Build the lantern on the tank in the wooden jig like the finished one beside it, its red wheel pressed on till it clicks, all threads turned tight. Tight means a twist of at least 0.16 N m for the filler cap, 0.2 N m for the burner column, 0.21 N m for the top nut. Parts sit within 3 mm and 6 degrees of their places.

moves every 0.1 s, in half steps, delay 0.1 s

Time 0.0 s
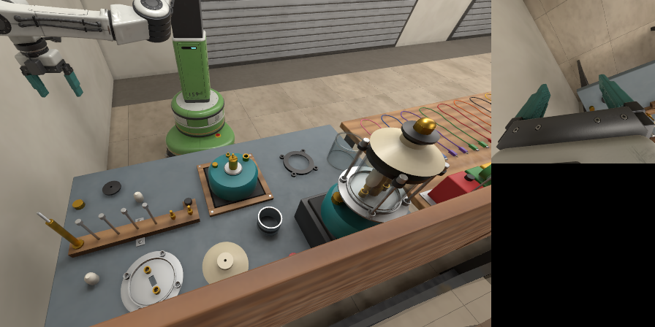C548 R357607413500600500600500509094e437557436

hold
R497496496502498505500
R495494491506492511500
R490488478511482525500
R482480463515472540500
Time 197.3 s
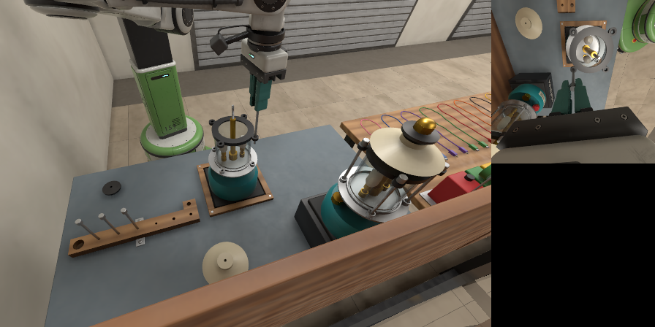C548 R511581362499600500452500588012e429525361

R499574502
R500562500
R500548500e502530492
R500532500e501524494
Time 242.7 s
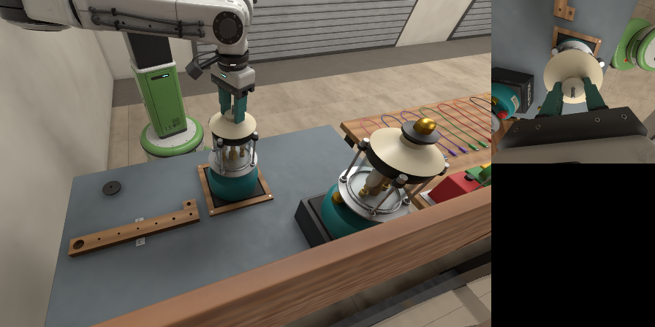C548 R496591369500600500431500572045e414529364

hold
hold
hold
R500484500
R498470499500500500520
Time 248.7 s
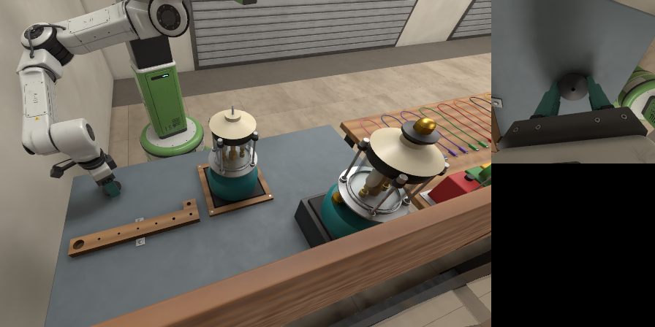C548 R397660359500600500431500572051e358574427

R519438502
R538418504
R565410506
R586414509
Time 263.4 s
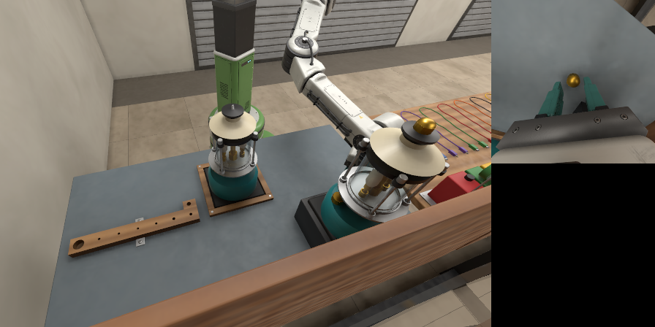C548 R597657368500600501585500447037e546577429

R502524501
hold
R500502500
hold
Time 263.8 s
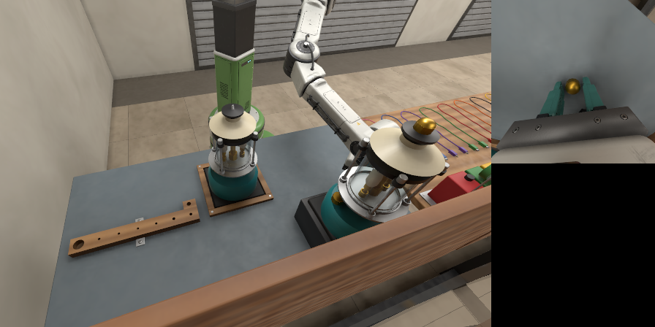C548 R597660368500600500585500447037e547579429

R500500500500500500463
hold
hold
hold
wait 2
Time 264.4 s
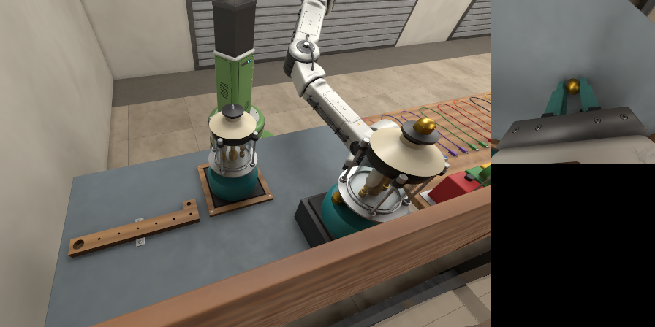C548 R597660368500600500585500447027e547579429

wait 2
R499484502
R496464500
R480436500
R461416499e454460509
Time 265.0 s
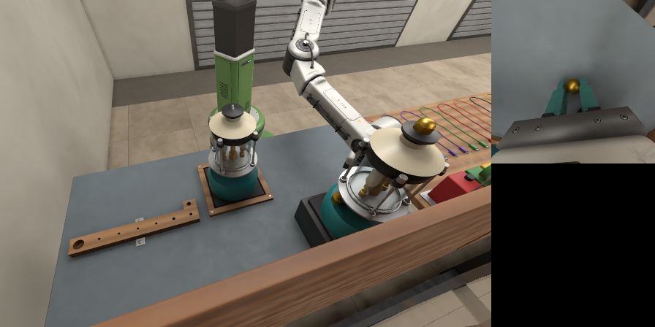C548 R597656368500600500585500447027e544575429

R433408502e437456517
R411410503e430456523
R399414504500498500500
R399414504
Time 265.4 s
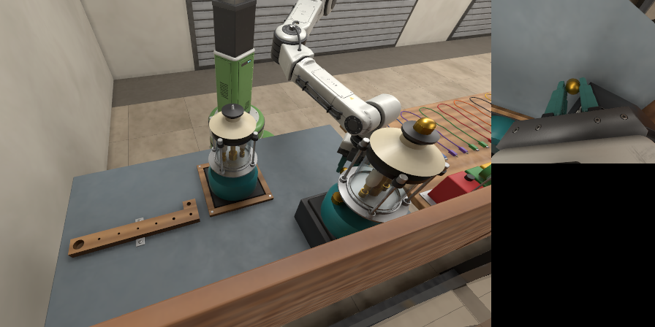C548 R581637368500600500585500447027e530566434

R400416502
R400416502
R398414501
R398414501502498501500
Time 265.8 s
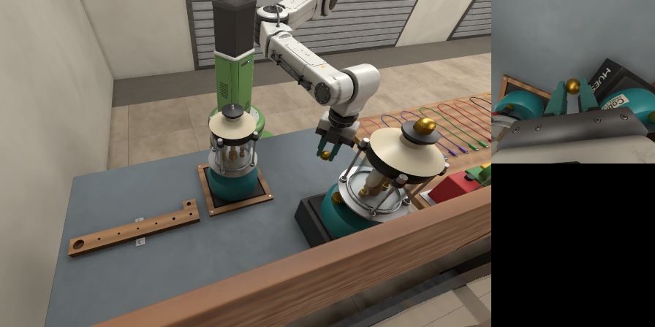C548 R560619368500600500586500448027e518556441

R400416502
R400416502
R399416504
R397414503499498502500
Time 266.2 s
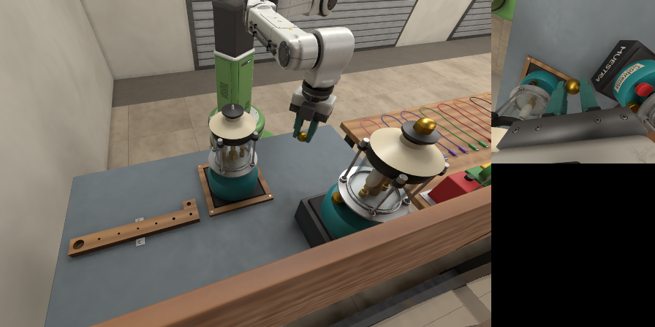C548 R539602369500600500586500449027e512546447

R398414501
R400416502
R400416502500500500500
R402418503
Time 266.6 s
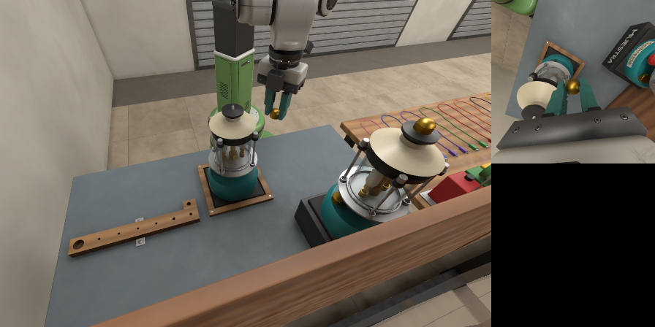C548 R518584369500600500587500450027e510537450

R413428502
R427444501499498502500
R442476502
R458504500
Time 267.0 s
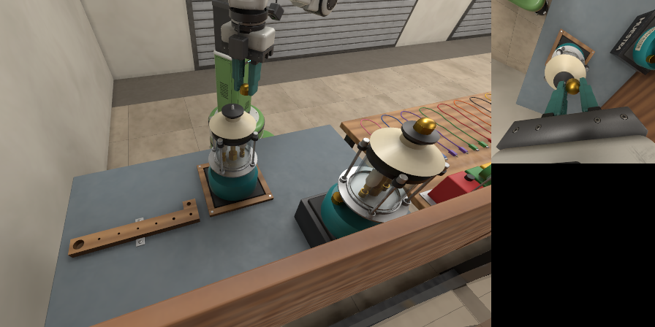C548 R502571369500600500587500450027e513532449

R476522500
R492522498
R497514501
hold
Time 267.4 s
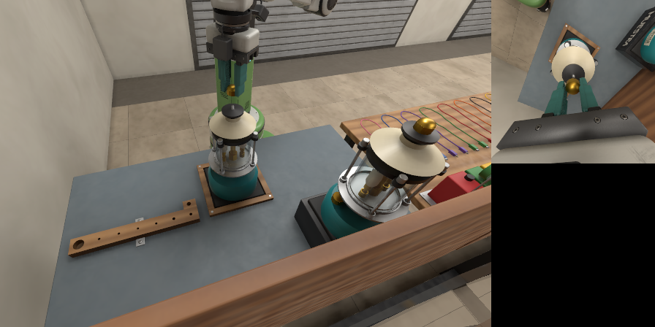C548 R496574369500600500587500451027e514533448

hold
R502500501
hold
hold
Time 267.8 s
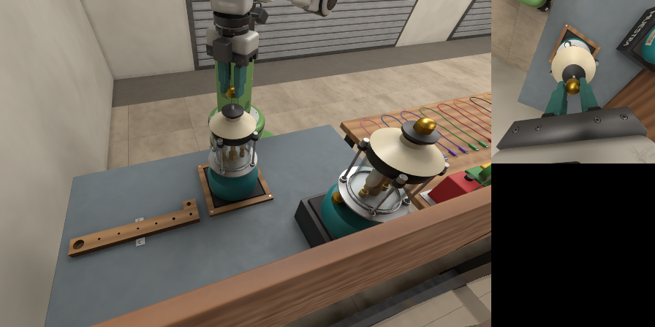C548 R496574370500600500587500451027e513534449

hold
R501512498
R501526498
R501534498
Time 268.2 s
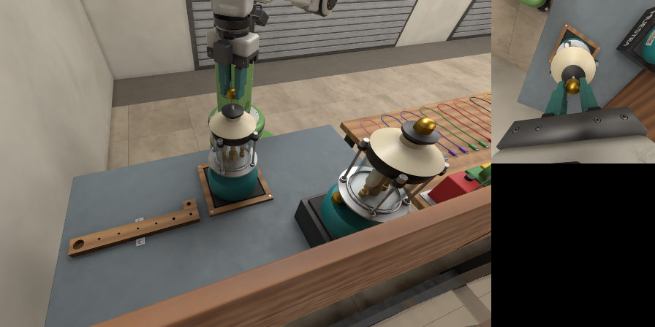C548 R496577369500600500587500451027e512535449

R502530501
R502524501
R500518500
R500510500
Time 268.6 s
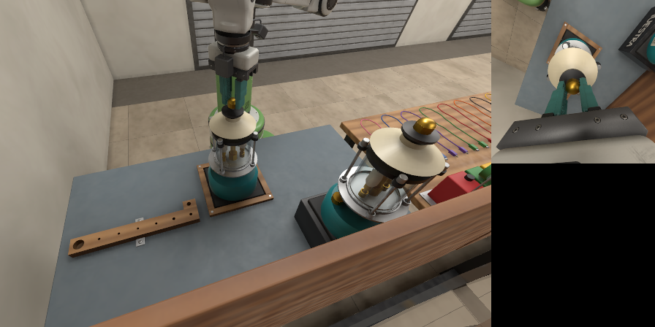C548 R496582369500600500587500451027e511538450

hold
hold
hold
R500502500500546500500
R500502500501592498500
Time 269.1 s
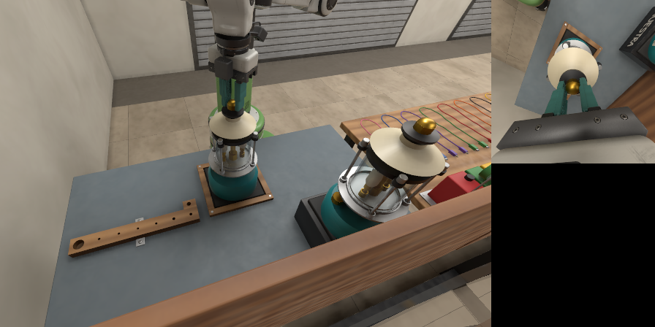C548 R496583369500600500581500441027e511538450

R500502500501614498500
R502502501500616500500
R502502501500616500500
R502502501500616500500
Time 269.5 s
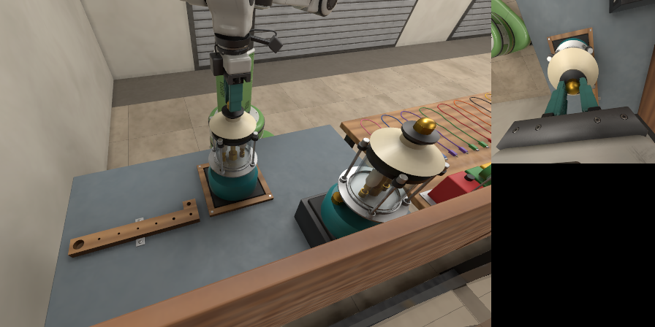C548 R496583369500600500512500401027e511538449

R500502500500616500500
R500502500500616500500
R502502501500616500500
R502502501500616500500
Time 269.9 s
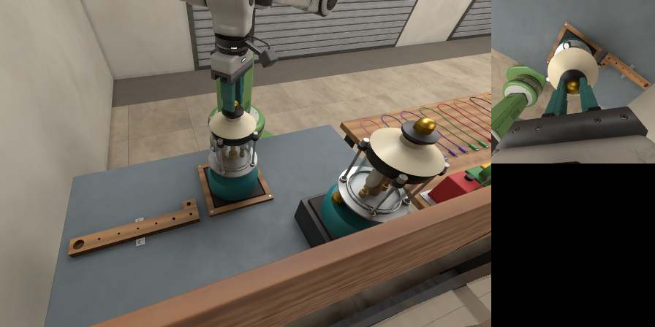C548 R496583369500600500435500424027e511538449

R502502501501616498500
R502502501500616500500
R502502501500616500500
R502502501500616500500
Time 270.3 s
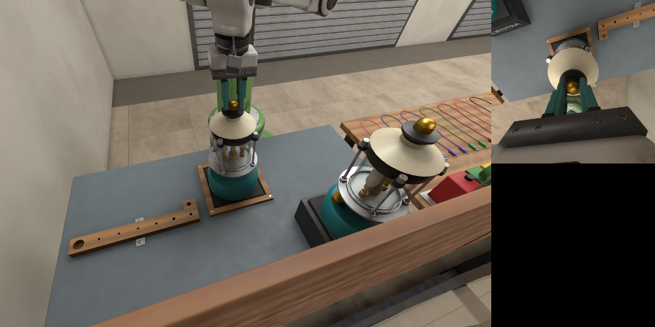C548 R496583369500600500400500496027e511538449

R502502501500616500500
R502502501500616500500
R502502501500616500500
R502502501500616500500
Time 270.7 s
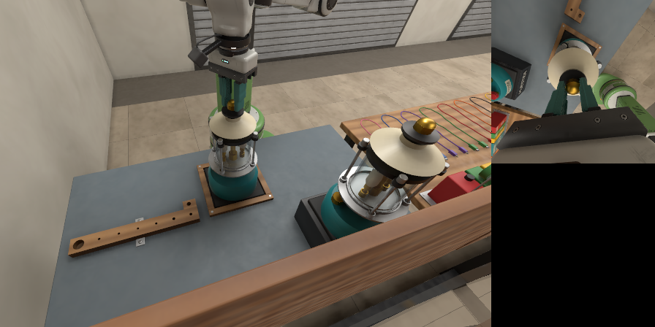C548 R496583369500600500430500571027e511537450

R502502501500616500500
R502502501500616500500
R502502501500616500500
R502502501500616500500
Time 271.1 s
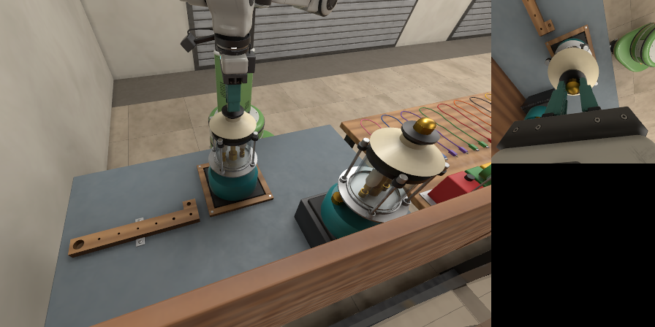C548 R496583369500600500505500600027e511537450

R503502499500616500500
R503502499500616500500
R503502499500614500500
R503502499500614500500
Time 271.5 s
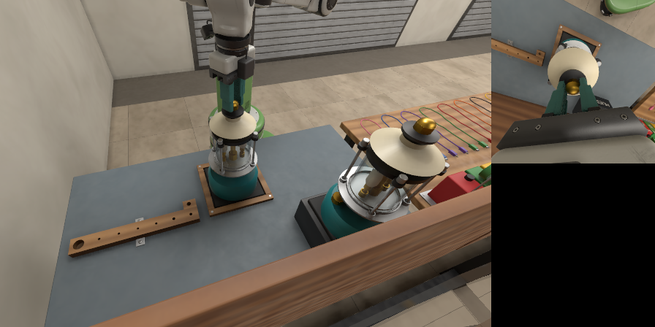C548 R496583369500600500577500564027e511537449

R503502499500616500500
R503502499500608500510
R503502499500570500509
R503502499500528500500
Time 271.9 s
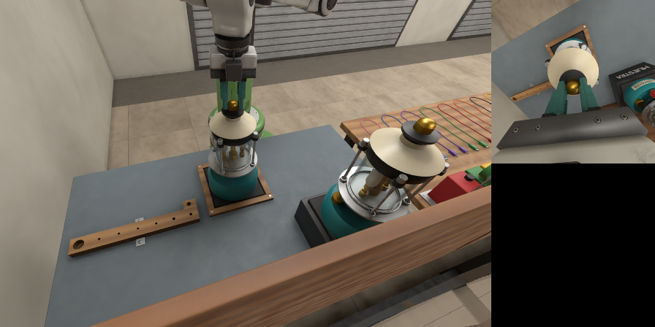C548 R496583369500600500600500503027e511537449

hold
hold
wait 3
R499498502500454500500
R499498502500406500500
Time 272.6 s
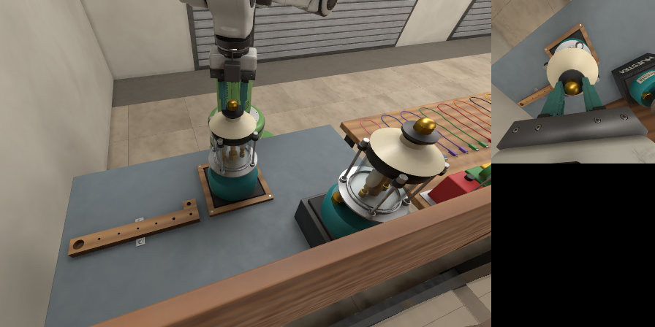C548 R497583369500600500600500497036e511537449

R500498500500384500500
R500500500500384500500
R500500500500384500500
R500500500500382500500
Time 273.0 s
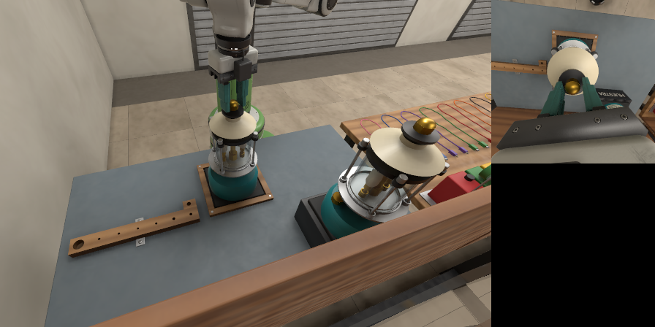C548 R496583369500600500568500573036e511537450

R500500500500382500500
R500500500500384500500
R499498502500384500500
R499498502500382500500
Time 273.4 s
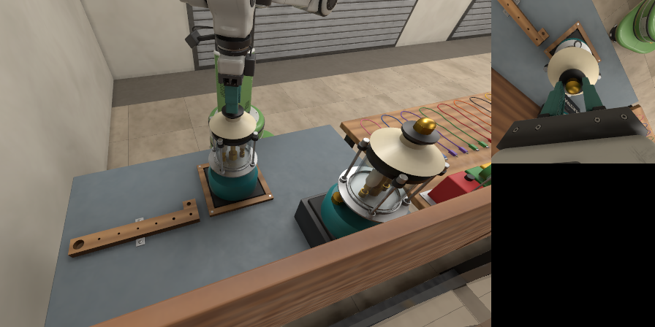C548 R497583369500600500491500600036e511537450

R499500502500382500500
R500500500500382500500
R500500500500384500500
R500498500500384500500
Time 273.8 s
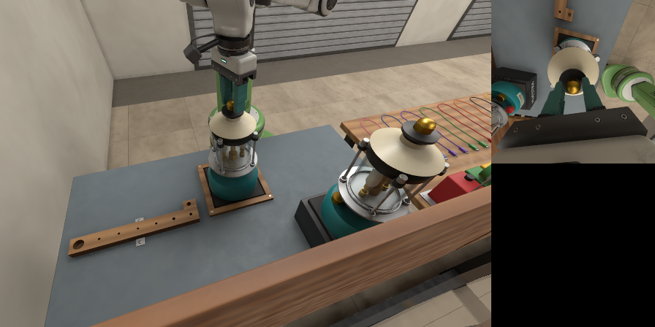C548 R496583369500600500426500567036e511537450

R500498500501382498500
R500498500501382498500
R500500500500382500500
R500500500500382500500
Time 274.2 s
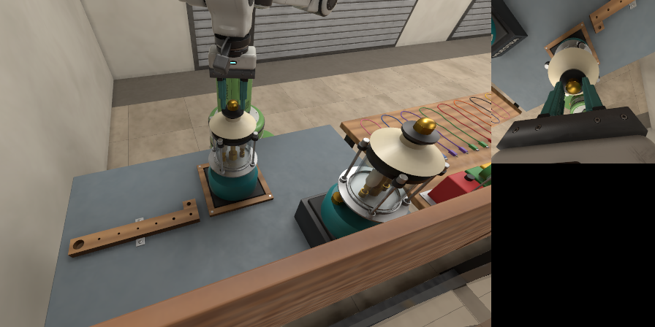C548 R496583369500600500402501478036e511537449

R500500500500384500500
R502500501500384500500
R499500502500382500500
R500498500500382500500
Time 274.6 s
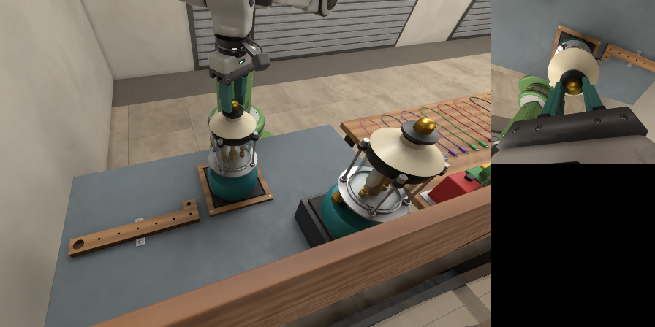C548 R496583369500600500442500418036e511537449

R500498500500384500500
R500500500500384500500
R500500500500382500500
R500500500500390500464
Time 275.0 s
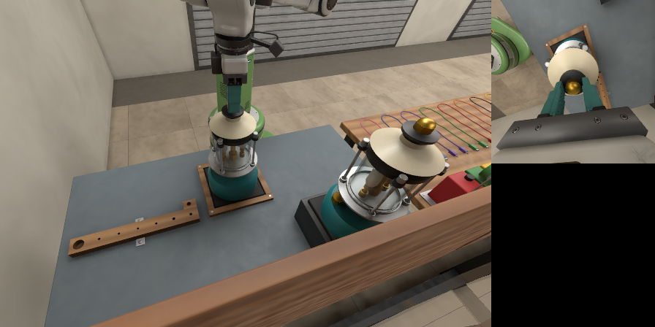C548 R496583369500600500533500406036e511538449

R500498500500430500500
R499500502500472500500
hold
hold
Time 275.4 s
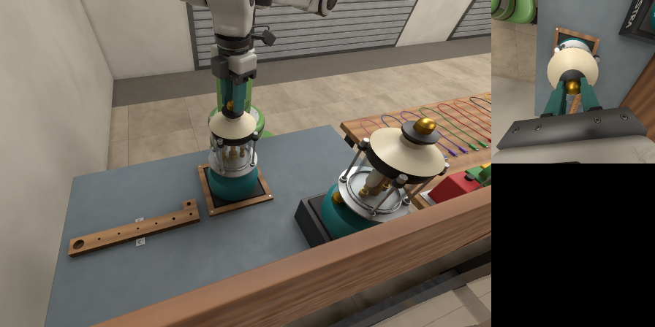C548 R496583369500600500569500427027e511538450

hold
hold
hold
R500500500500548500500
R500500500500594500500
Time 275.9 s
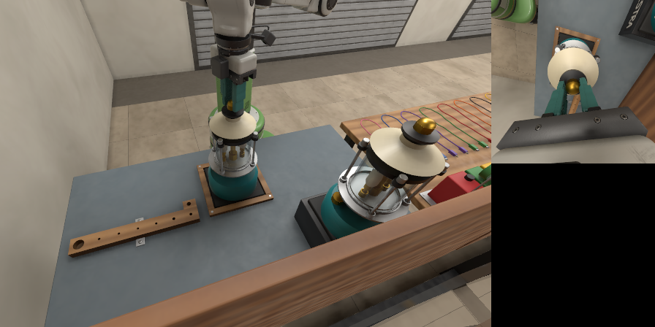C548 R496583369500600500566500425027e511538450

R500500500500616500500
R500500500500616500500
R502500501500618500500
R502500501500618500500
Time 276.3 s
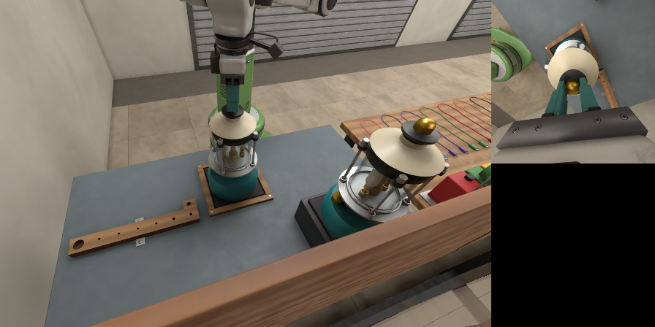C548 R496583369500600500480500402027e511537449

R502500501501618498500
R502500501500616500500
R502500501500616500500
R502500501500618500500
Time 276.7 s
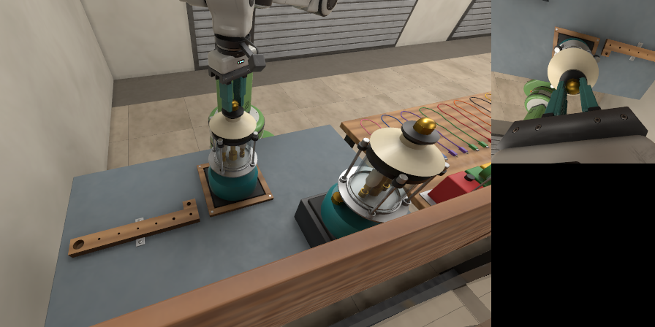C548 R496583369500600500420500441027e511537449

R502500501500618500500
R502500501500618500500
R502500501500618500500
R502500501500618500500
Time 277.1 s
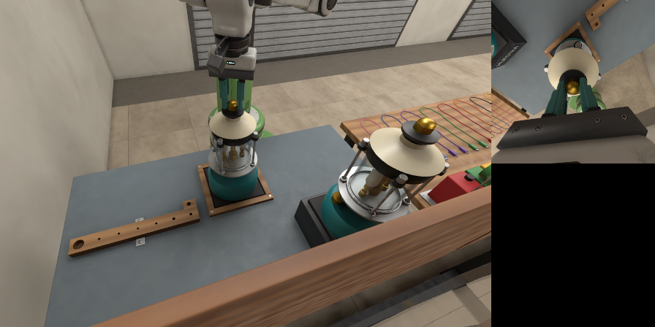C548 R496583369500600500405500532027e511537449

R502500501500616500500
R502500501500616500500e497508501
R502500501500618500500
R502500501500618500500
